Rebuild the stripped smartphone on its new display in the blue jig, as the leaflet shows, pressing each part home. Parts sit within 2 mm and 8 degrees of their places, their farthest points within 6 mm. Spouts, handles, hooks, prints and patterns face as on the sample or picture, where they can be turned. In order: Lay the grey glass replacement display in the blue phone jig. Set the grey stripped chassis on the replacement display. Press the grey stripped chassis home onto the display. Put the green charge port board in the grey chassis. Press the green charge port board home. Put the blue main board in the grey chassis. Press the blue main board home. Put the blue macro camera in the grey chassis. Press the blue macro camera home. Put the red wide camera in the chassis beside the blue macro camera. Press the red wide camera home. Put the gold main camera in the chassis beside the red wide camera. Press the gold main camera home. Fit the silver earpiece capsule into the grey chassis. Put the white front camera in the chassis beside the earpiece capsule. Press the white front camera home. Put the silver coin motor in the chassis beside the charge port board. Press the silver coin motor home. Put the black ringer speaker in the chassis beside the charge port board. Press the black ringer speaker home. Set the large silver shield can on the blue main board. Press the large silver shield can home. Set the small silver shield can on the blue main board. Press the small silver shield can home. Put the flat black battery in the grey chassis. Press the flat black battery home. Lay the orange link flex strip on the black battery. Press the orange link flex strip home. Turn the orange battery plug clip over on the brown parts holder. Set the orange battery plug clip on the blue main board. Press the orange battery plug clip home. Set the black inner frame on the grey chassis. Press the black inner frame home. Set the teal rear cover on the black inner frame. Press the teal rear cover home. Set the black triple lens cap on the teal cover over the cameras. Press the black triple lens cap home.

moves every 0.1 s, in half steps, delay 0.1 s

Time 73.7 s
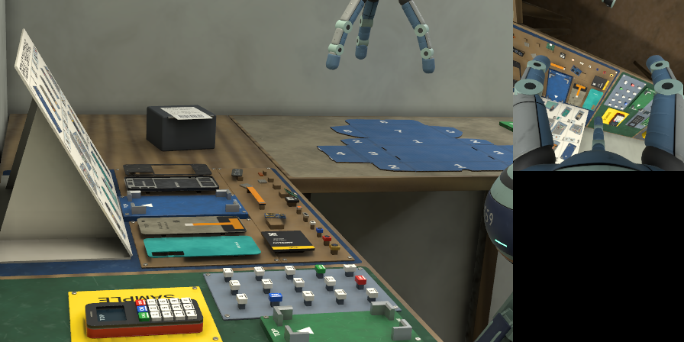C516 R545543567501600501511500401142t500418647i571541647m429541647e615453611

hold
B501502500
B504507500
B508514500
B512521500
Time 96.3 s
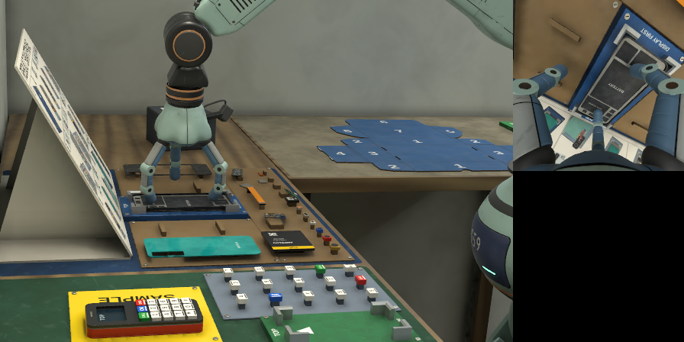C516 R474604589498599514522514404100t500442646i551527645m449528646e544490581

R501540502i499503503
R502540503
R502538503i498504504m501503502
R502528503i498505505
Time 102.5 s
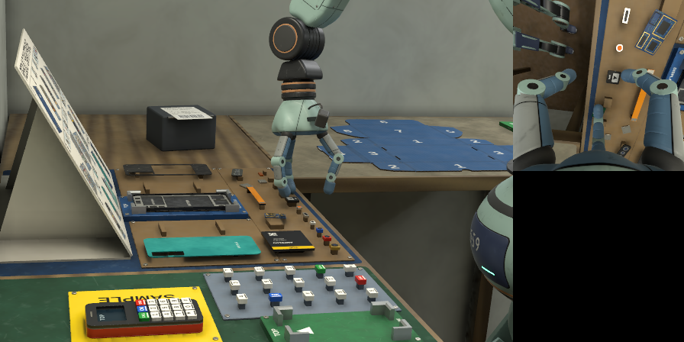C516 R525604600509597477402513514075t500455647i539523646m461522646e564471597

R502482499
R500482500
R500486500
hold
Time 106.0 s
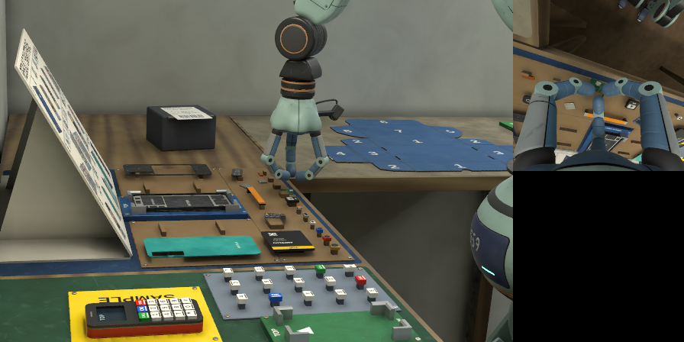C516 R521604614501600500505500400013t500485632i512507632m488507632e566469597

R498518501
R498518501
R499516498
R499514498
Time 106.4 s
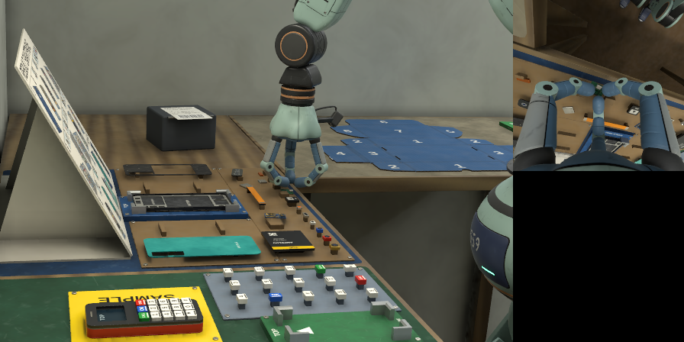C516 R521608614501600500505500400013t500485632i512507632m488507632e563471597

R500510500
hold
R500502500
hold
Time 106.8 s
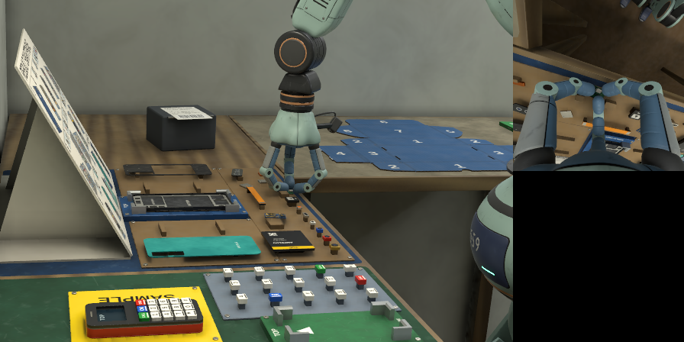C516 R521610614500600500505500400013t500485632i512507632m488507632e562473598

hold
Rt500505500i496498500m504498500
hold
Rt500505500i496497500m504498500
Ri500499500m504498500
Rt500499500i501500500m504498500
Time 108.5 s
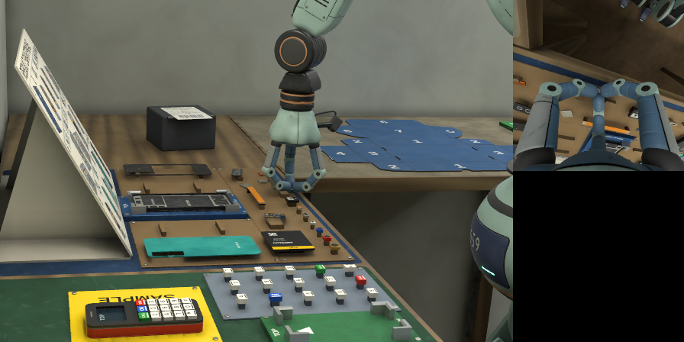C516 R521609614500600500505500400005t500490632i510506633m492505632e563472597

R494470494500498500500
R480474480500496500500
R465482463500494500500
R450492449500492500500
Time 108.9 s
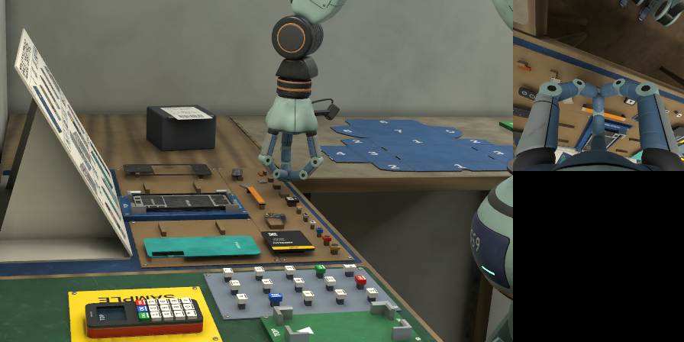C516 R518603611500600500507500400005t500490632i510506633m492505632e565469595

R440498436500490500500
R434500431498488501500
R431502430498488501500
R436500434498490501500
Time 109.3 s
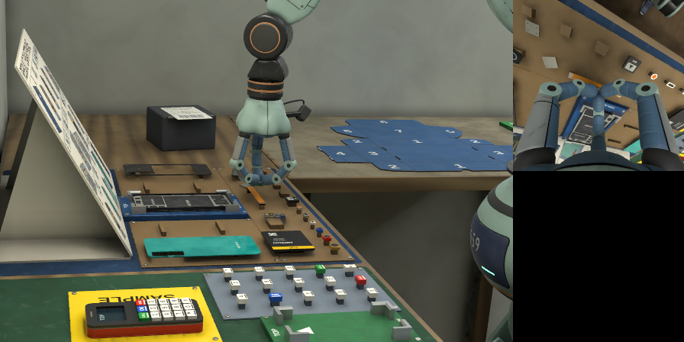C516 R503603595500600500517500401005t500490632i510506633m492505632e559474588

R445500440500490500500
R457500456
R473502472498496501500
R487502487
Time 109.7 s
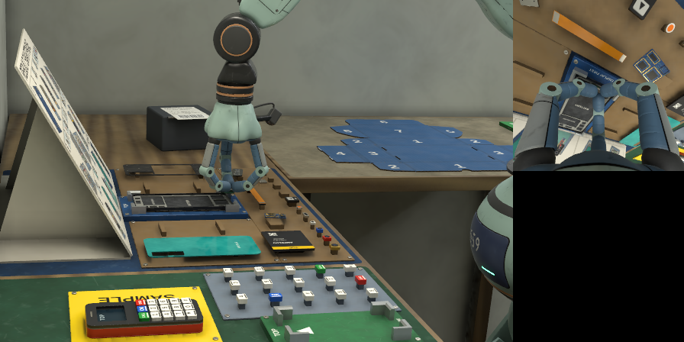C516 R494603586501600501521500402005t500490632i510506633m492505632e555478584

hold
hold
hold
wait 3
R500504500500502500500
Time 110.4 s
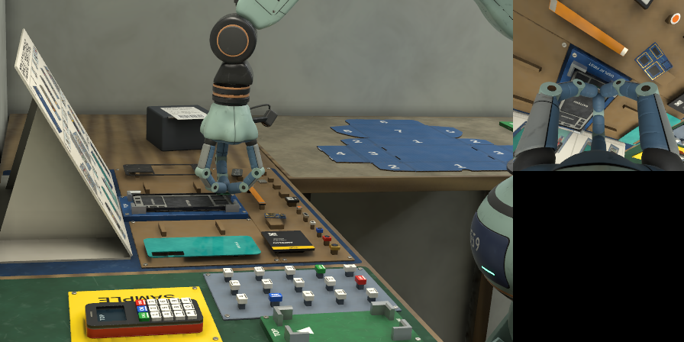C516 R493603585500600500522500402005t500490632i510506633m492505632e554479583

R500510500502504499500
R498512501
R498512501500502500500
R500512500
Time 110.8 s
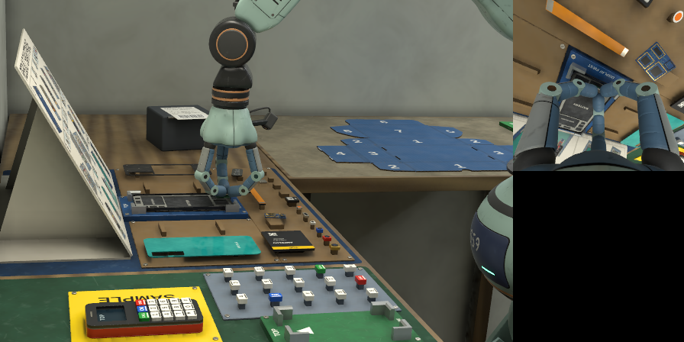C516 R493605585501600501520500402005t500490632i510506633m492505632e553480583

R502508499
R500504500
R500502500
hold
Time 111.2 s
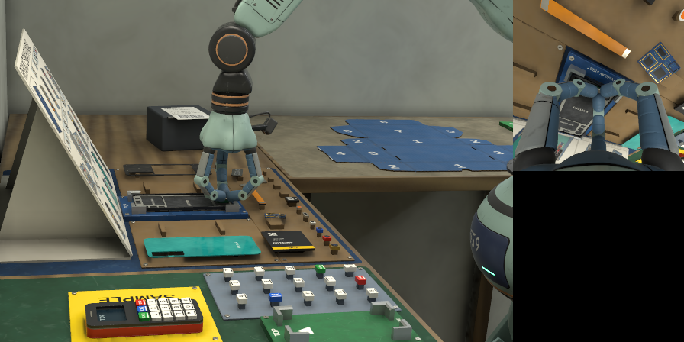C516 R493607585501600500520500402005t500490632i510506633m492505632e552481583

hold
Rt500502499m502500499
Rt500501500i499499500m501500500
Rt500499500i501501500m499501500
Rt500496500i503502500m497502500
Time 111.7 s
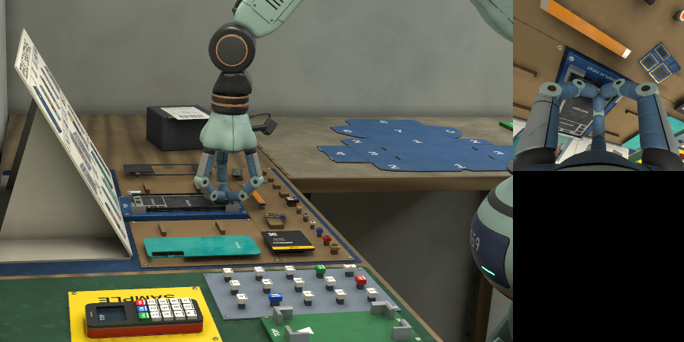C516 R493607585501600500520500402005t500490632i510506633m492505632e552481583

hold
Ri502501500m496502500
hold
hold
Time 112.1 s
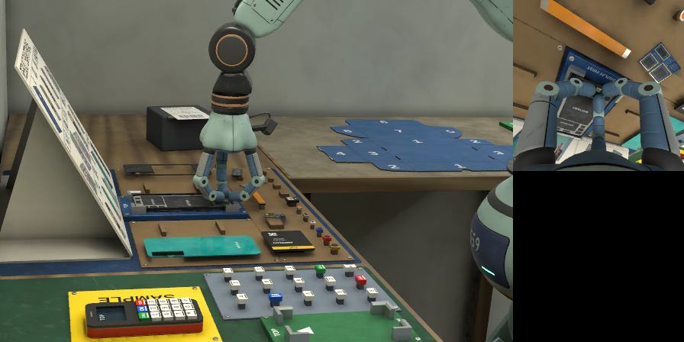C516 R493607585501600500520500402012t500486633i512508633m489507632e552481583

hold
R500484500t500488500i510505500m490506500
R501468502502500499500t500480503i521511507m480511507
R505470504503500498500t500477511i526514514m475514514
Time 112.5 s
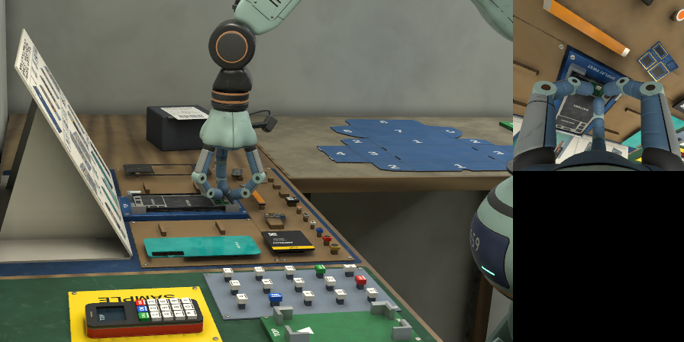C516 R493603585501600501520501402031t500476633i520512634m480512634e554479583

R508482509506498494500t500479513
R516486521510498489500i510506507
R523488528514498484500
R523494525512496485500
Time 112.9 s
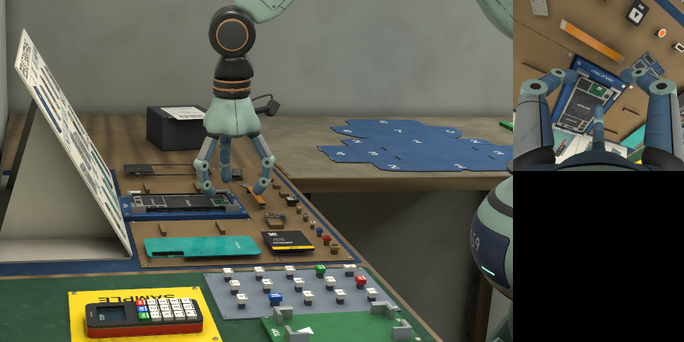C516 R495600589506600506521505402074t500456646i539522646m461522646e555478583

R517500520511496488500
R509500511
hold
hold
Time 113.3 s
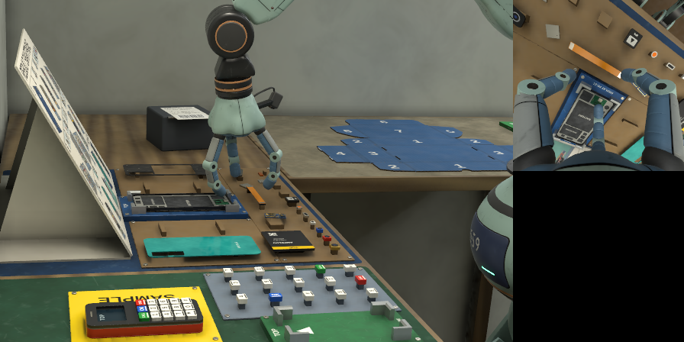C516 R499599592513598512523509403075t500455646i539523647m461523646e554478583

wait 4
R501504502500502500500
R501510502
R501512502
R500510500
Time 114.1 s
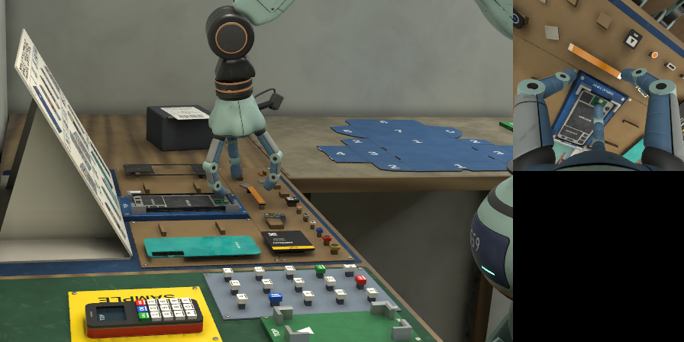C516 R499600592513598512522509403075t500455646i539523647m461523646e554479583

R500508500
R500512500
R501518502m498501501
R503526501
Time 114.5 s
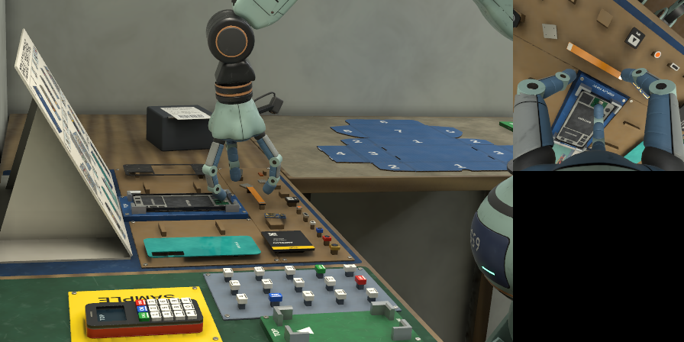C516 R499602592512599512522509403073t500455646i539523647m463522645e553479583

R504532502m496501503
R507536503m494502504
R507536503m492502505
Rm490503506
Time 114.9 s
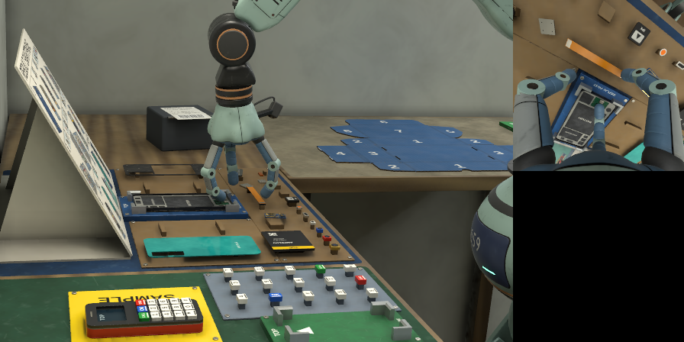C516 R498603592510599510522508403071t500455646i539523647m466521642e553480584

R508534505m489504507
R509532503m487504508
R509522503m485504508
R509512503m484505508
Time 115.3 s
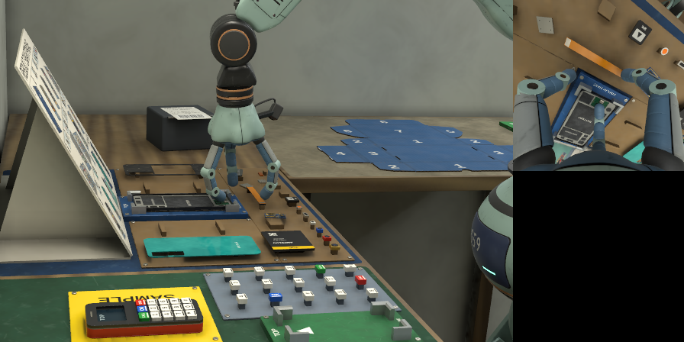C516 R498603592509599509522507403071t500455646i539523647m466521642e553480584

R508502505m484506507
R504492502
R500490500m486505502
R497490499m497501499
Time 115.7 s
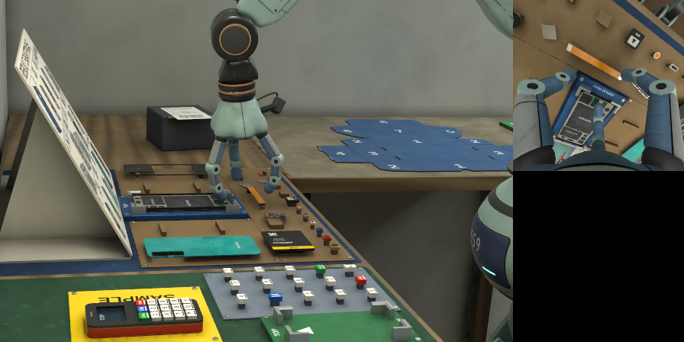C516 R499601593512599511522508403080t500455646i539523647m453525651e554478584

Rm506498497
Rm509497497
Rm507498497
hold
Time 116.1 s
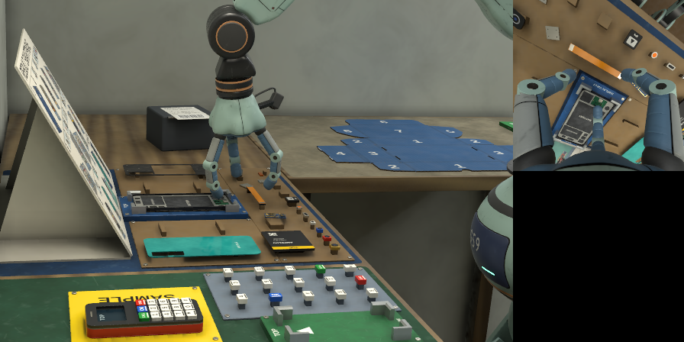C516 R499600592513598512522509403077t500455646i539523647m457524648e554478583

hold
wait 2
R510500489494504502500t500508494i490494488m510494489
R521500477489510505500t500511489m510494488
R534500464484518508500t500512488i491495490m509495490
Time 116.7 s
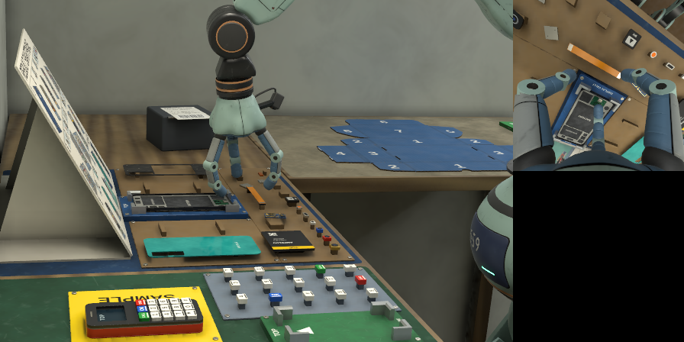C516 R500600591512599509520507402062t500459643i533519641m466519641e556477583

R543502453479522511500t500514494i490494497m511494497
R546502449475522513500t500498502i498499497m502499497
R545504452477522512500t500496501
R534510464485518510500t500496498
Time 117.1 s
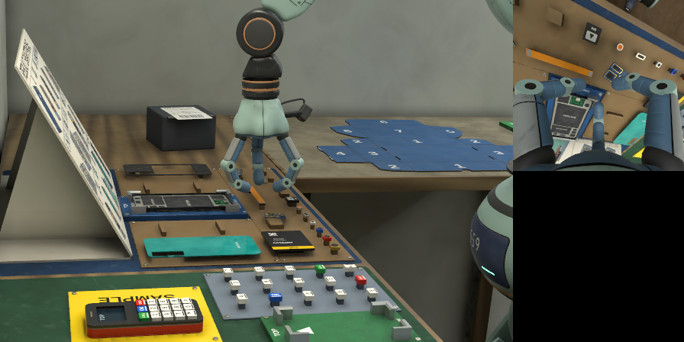C516 R509600580504600493504492400043t500469637i525514634m475514634e563470583

R519516478490510506500t500502495
R510520489
R503518498497502499500
hold
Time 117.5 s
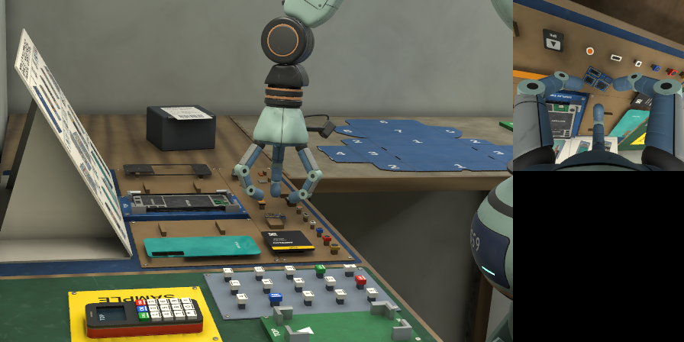C516 R513604576499599486498486401047t500469633i527515633m473516633e563470583

hold
R500500500
hold
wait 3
R500506500
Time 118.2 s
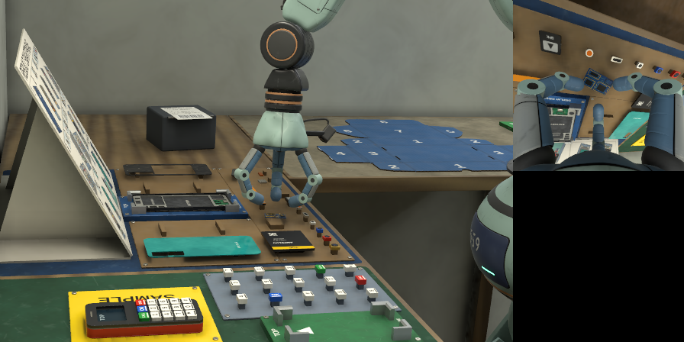C516 R513604576499599486498486401047t500469633i527515633m473516633e563470583

R500514500499498498500
R500518500
R500518500
R500516500
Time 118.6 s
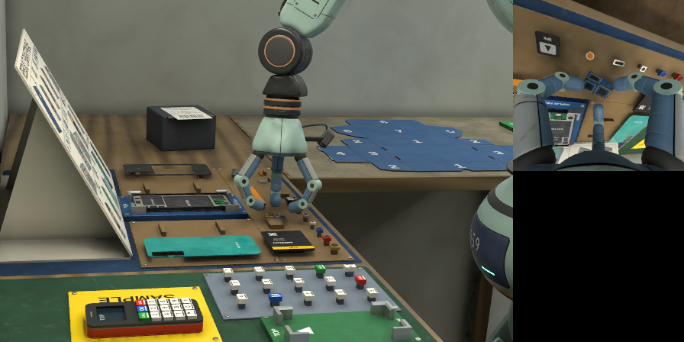C516 R513608576500599486498486401047t500469633i527515633m473516633e560472583

R500514500
R500510500
R500506500
hold
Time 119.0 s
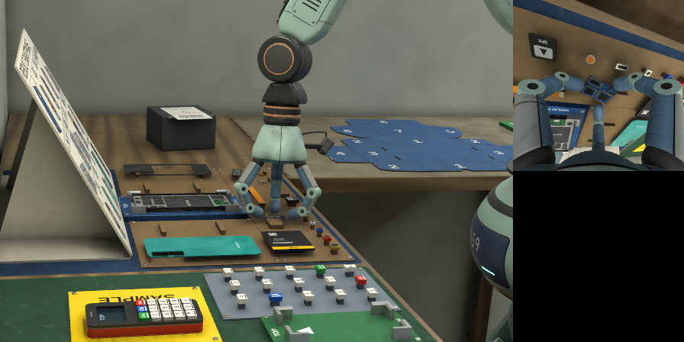C516 R513610576500599486498486401046t500469632i527515633m473516633e559474583

hold
Rt500503501i495498500m504498500
hold
Rt500503500i496497500m504498500
Rt500505500i496497500m504497500
Rt500502499i498499499m502499499
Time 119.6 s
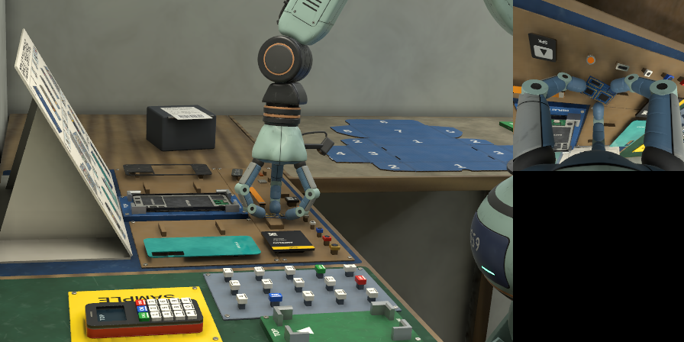C516 R513610576500599486498486401039t500472633i523514633m476514633e559474583

Rt500502499i498499498m502499498
Ri498499498
Rt500502499i498499499m502499499
hold
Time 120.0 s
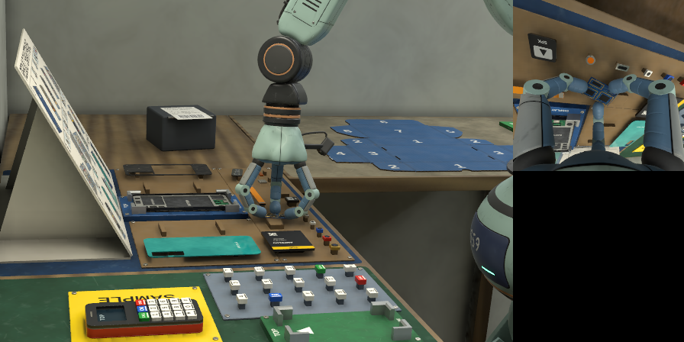C516 R513610576500599486498486401035t500474632i521512631m478513632e559474583

hold
R500490500
R498480501
R493474500500498500500
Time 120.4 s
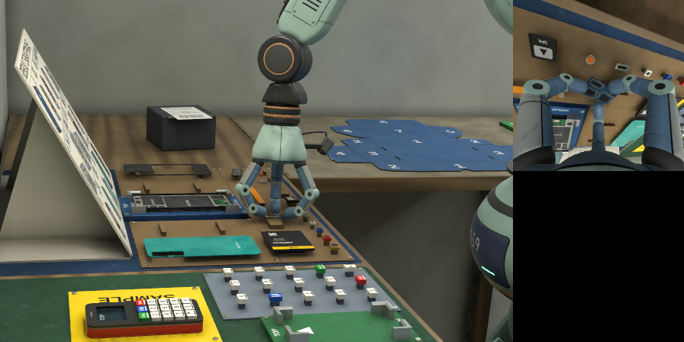C516 R513609576500599485498485401035t500474632i521512632m478513632e560473583

R482470502t500501500
R454478506504494500500
R426490510506490498500
R405498511507486500500
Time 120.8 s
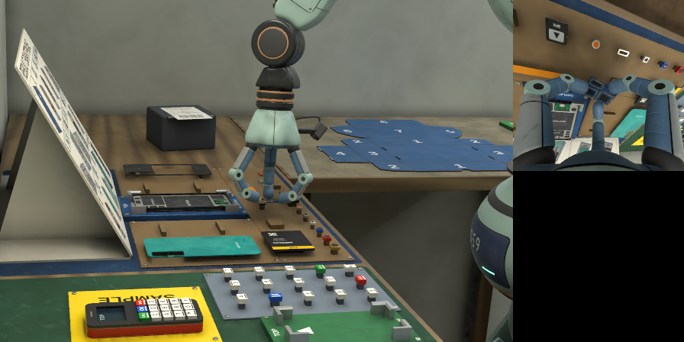C516 R506603577501599487502487401034t500475632i521512632m478512632e559474583

R396502512508486502500
R393502512510486501500
R394500513511484502500
R396500512509484503500
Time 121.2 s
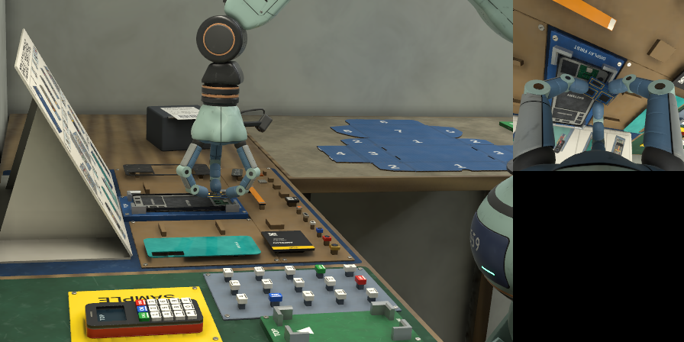C516 R486603579502600493511493401034t500475632i521512632m478512632e550483583

R403502512508486505500
R426502510507490503500
R454500506504494502500
R478498502
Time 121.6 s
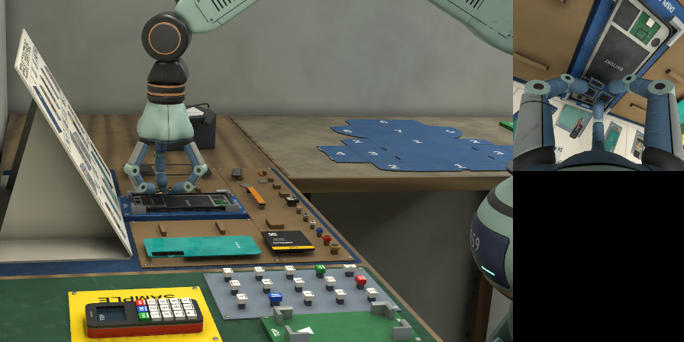C516 R465604582501600500522499402034t500475632i521512632m478512632e539498583

hold
R500500500501500502500
hold
hold
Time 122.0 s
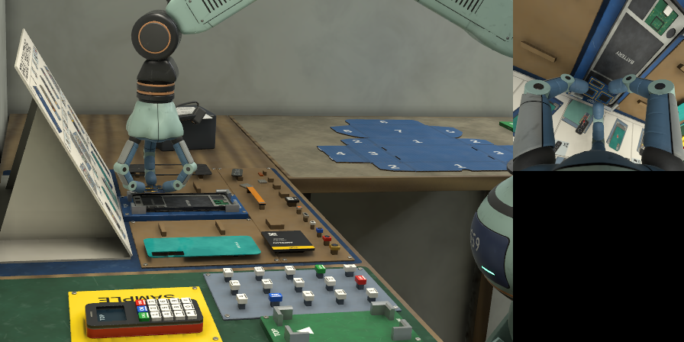C516 R463603583500600500523500403034t500475632i521512632m478512632e539499582

hold
hold
R498506501499498498500
R498510501499496498500
R499514503
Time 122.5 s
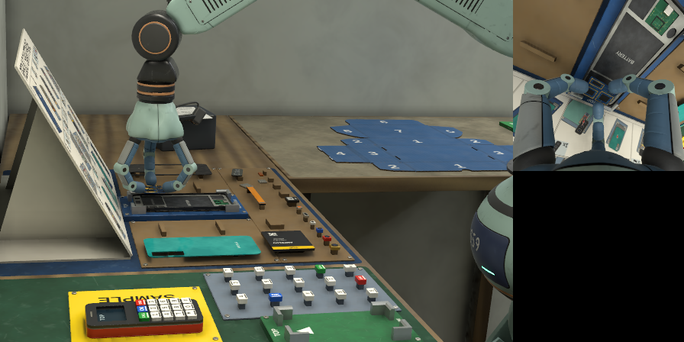C516 R463604583501600500523500403034t500475632i521512632m478512632e539499583

R499512503500498500500
R501510502
R500508500
hold
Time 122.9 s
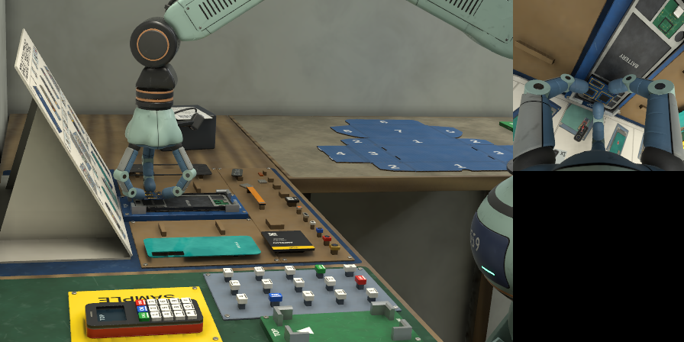C516 R463607583501600500525500403034t500475632i521512632m478512632e538501583

R500502500
hold
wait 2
Ri499500500m501500500
Rt500499500i501501500m499501500
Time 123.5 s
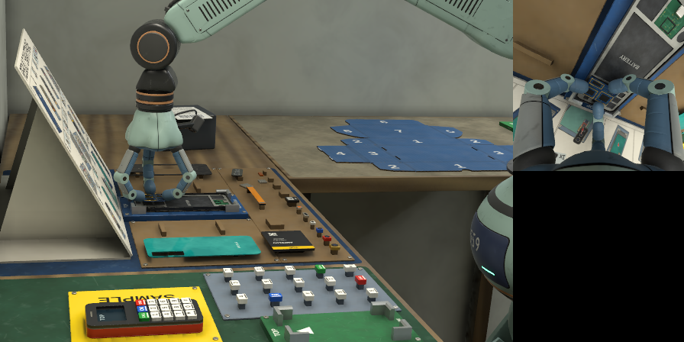C516 R463607583501600500525500403034t500476632i521512632m478512632e538501583

Rt500496500i503502500m497502500
Rt500494500i505503500m495503500
Ri504502500
Rm498501500
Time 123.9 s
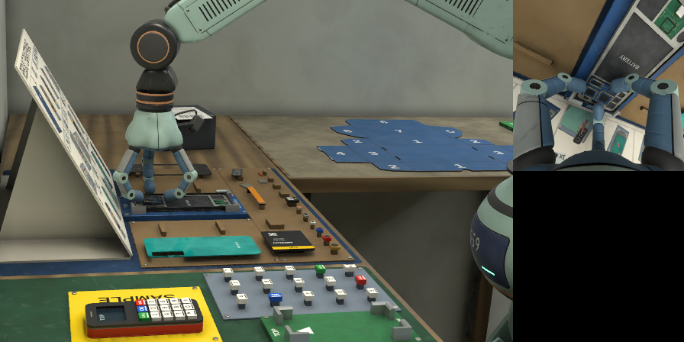C516 R463607583501600500525500403043t500470632i525514632m474515632e538501583

Ri502501500
Rt500499501i501501501
hold
Rm500500501
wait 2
R500484500t500496506i511506514m489507514
R500470500t500488513i513507514m488507514
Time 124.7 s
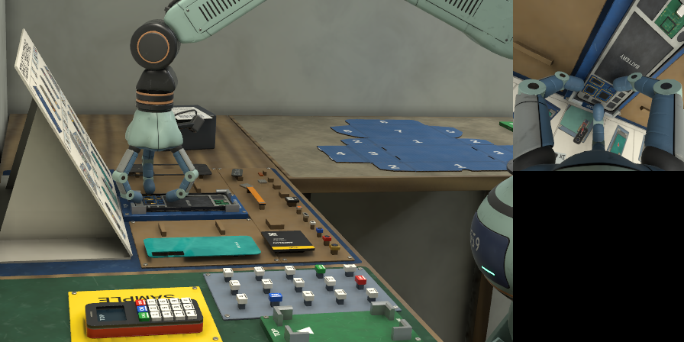C516 R463606583501600500525500403050t500468634i529517636m471517636e538500583

R505472504502500496500t500487512
R511482510506500494500t500490508m495503504
R519486519510502489500m499501501
R530486524514504484500
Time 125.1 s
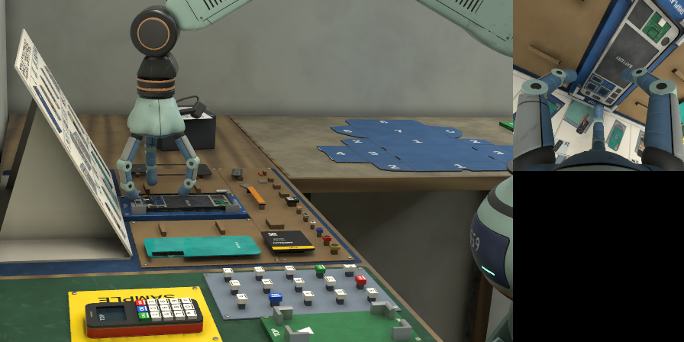C516 R465601585504600503525502403075t500455647i540523647m460523647e539499583

R530492524515504486500
R522498519510502489500
R511500510506500494500
hold
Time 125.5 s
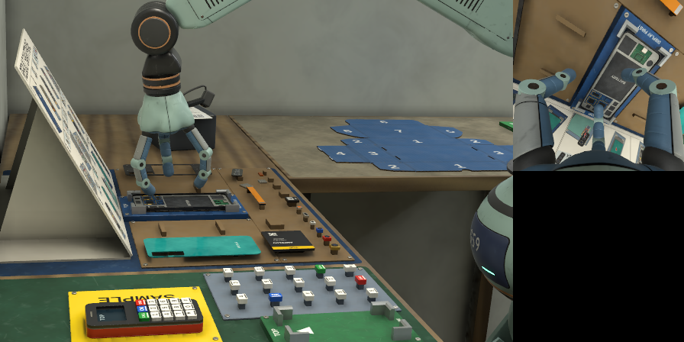C516 R471600590514598511523508403076t500454647i540523647m460523647e539498583

hold
hold
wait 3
R503504501
R503510501
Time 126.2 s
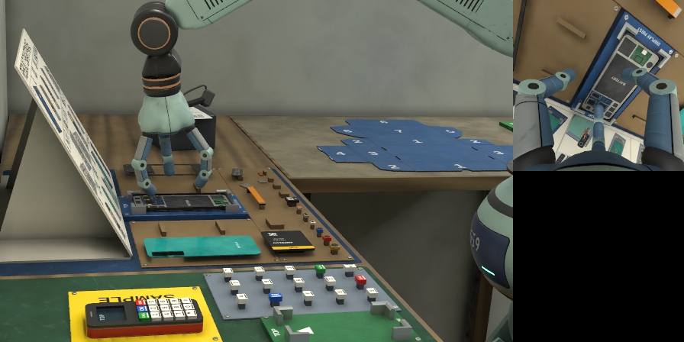C516 R471600590514598512523508403076t500454647i540523647m460523647e539498582

R501510502501502502500
R500508500
R500508500
R502512499
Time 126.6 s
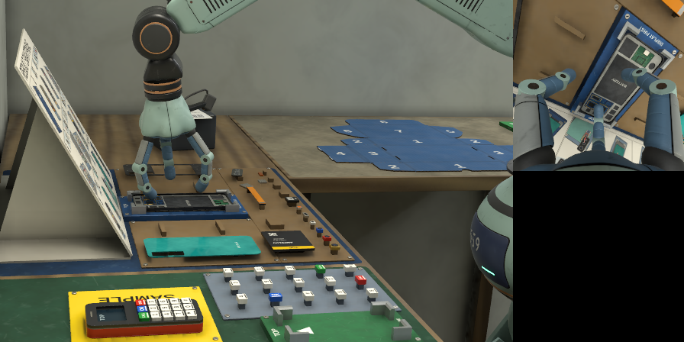C516 R471602590513598512522509403075t500454647i540523647m461523647e539499582

R502518499m499500500
R503526501
R504532502
R505536504m496502503
